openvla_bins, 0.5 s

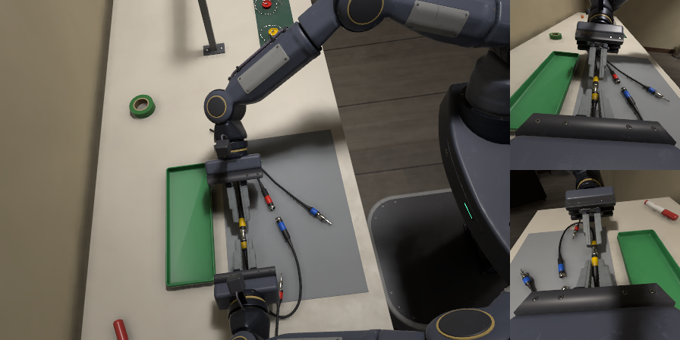R -28 93 802, 14 99 8, -99 14 3, 12. L -21 152 772, -7 -63 78, 99 -14 -2, 12. Camera 795, -9 -46 -89

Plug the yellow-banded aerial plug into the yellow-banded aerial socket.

128 127 129 128 128 128 0 129 135 124 128 128 128 0
